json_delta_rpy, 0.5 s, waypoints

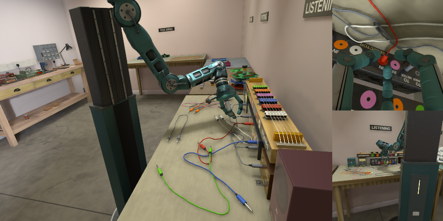R 441 271 93, 37 9 -92, -22 97 1, 30, tips 0 -24 153, 20 12 152, -19 11 152. Base. Camera 705 -618 505, -57 73 -38, 81 58 -10

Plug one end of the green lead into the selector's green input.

{"arm": {"position": {"x": -6.5, "y": -39.5, "z": 1.8}, "rotation": {"roll": 27.6, "pitch": 7.2, "yaw": -32.6}, "grip": 0.19, "thumb": {"thumb_x": 0.0, "thumb_y": 1.8, "thumb_z": -0.6}, "index": {"index_x": -0.1, "index_y": 0.1, "index_z": 0.2}, "middle": {"middle_x": -0.6, "middle_y": -0.3, "middle_z": 0.1}}, "base": {"forward": 0.3, "left": 0.0, "turn_left": 0.0}}
